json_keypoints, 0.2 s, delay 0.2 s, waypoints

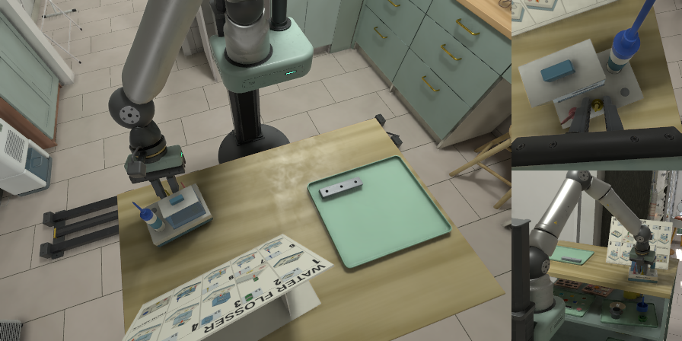R 503 -332 51, 39 -4 -92, -10 -99 0, 19. Base. Camera 821 -197 605, -50 12 -86, 31 95 -5
{"arm": {"points": [456.3, -326.7, 161.1, 505.1, -312.1, 50.7, 501.2, -351.2, 50.8]}, "base": [0.0, 0.0, 0.000]}

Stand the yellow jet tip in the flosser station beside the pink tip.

{"arm": {"points": [455.9, -327.2, 171.0, 505.3, -311.9, 60.9, 501.3, -351.0, 60.7]}, "base": [0.0, -0.2, 0.000]}
